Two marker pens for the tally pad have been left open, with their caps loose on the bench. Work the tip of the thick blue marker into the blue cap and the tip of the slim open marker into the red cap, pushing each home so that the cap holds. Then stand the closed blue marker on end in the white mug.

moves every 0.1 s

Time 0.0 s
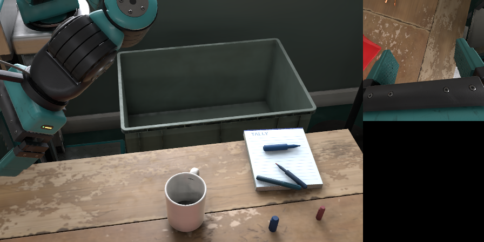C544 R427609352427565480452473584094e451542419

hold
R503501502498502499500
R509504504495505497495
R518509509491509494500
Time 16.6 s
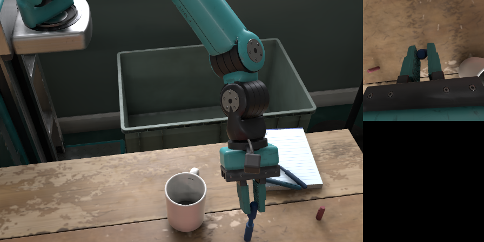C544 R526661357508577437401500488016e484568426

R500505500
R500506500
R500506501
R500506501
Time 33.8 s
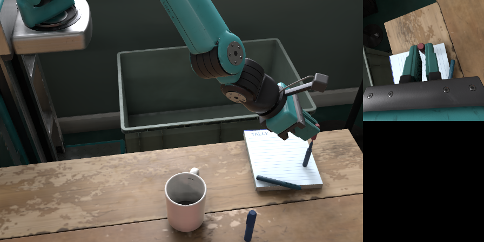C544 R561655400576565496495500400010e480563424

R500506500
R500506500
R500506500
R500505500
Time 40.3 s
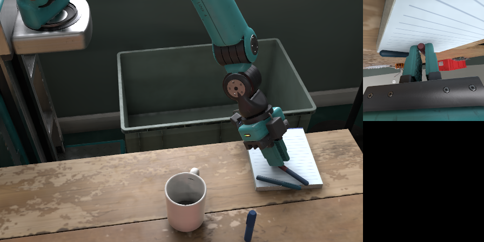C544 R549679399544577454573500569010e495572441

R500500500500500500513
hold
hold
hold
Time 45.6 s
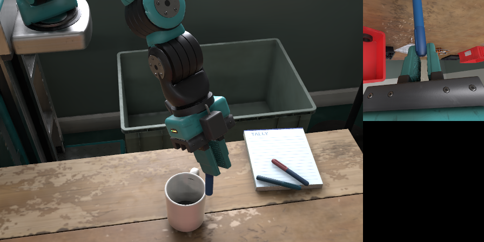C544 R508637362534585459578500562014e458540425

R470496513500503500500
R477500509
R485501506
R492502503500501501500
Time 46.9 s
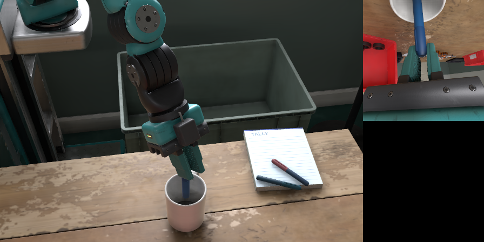C544 R499647366532585458580500560014e456541423

R500535500
R500530500
R500521500
R500515500
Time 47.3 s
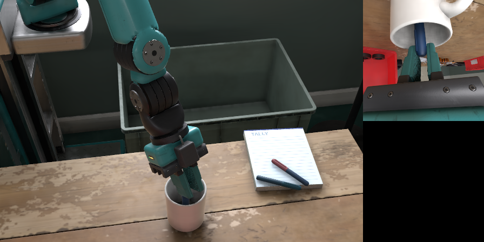C544 R499660366532585458580500560014e461549417

R500507500
hold
hold
hold
R500501500
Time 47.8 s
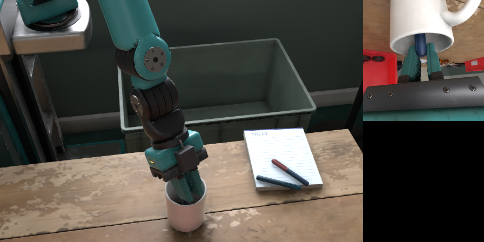C544 R499662366532585458580500560014e461550417

R500503500
R500504500
R500504501
R500500500
hold
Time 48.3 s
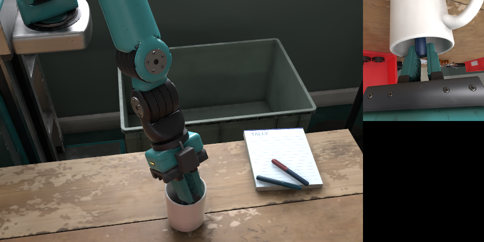C544 R499663366532585457580500560014e462551416

R500500500
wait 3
R500500500500500500510
R500500501500500500508
hold
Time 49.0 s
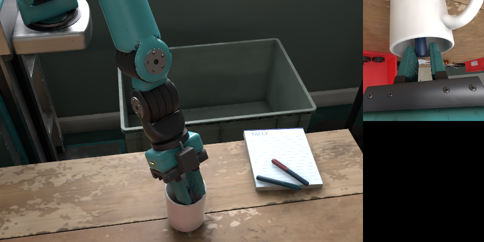C544 R499663366532585458580500560022e462551416

hold
hold
R499497500
R499493500
R498487502
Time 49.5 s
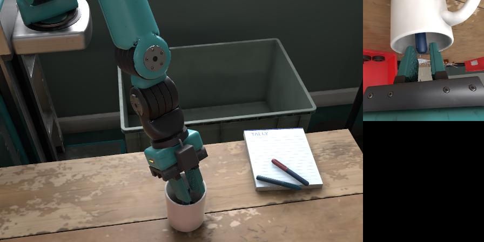C544 R499661366532585458580500560022e461550417

R497481504500500500519
R492477510
R487475518500500500534
R479475528
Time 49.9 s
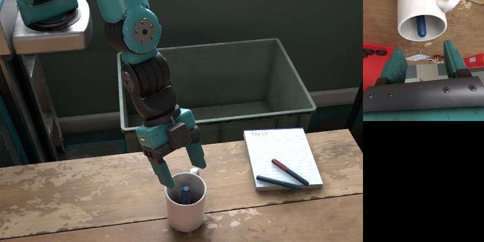C544 R496652370532585457580500560062e457542423

R473478536500500500521
R468479541
R466480544501500500512
R468482541
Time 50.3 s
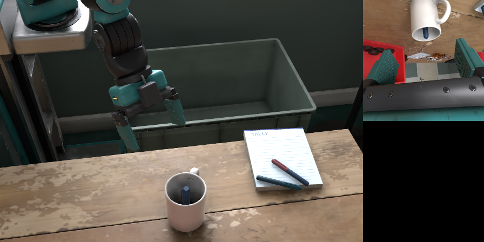C544 R481642389532585458580500560094e448530434

R473485536
R480489527
R487492517
R494496508
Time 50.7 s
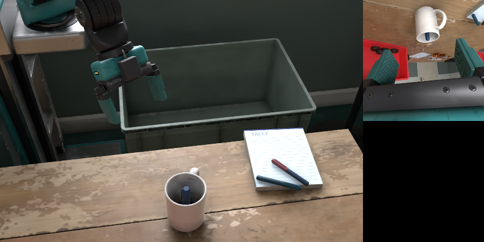C544 R474638399532585458580500560094e440523444

hold
R500500500
hold
hold
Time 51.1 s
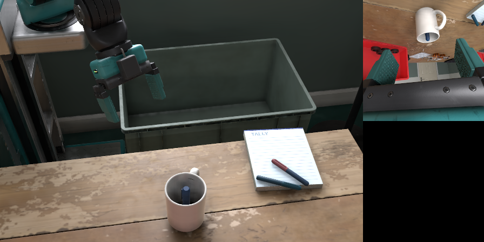C544 R474638399532585458580500560094e440523445

hold
hold
hold
hold
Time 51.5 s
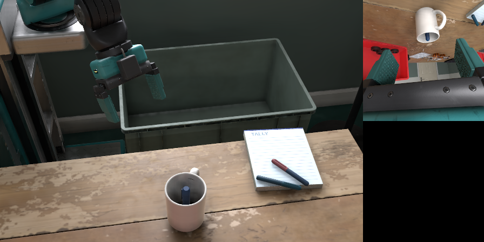C544 R474638399532585458580500560094e440523444

done
